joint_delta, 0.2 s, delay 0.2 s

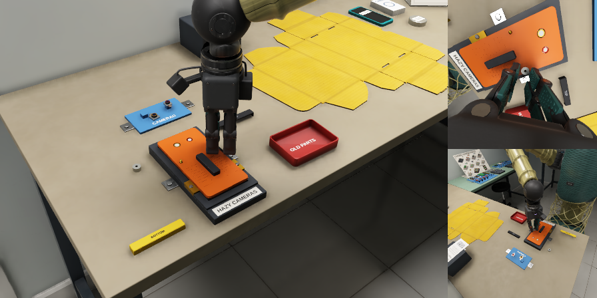R joints 123 16 53 97 -59 -64 4, 738 36 50, 0 -1 -100, 86 -51 1, 21. Torso joints 470. Base. Camera 205 328 536, 67 -37 -64, -48 -88 1

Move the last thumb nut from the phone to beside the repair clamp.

R548456435505576554891500 B500500500
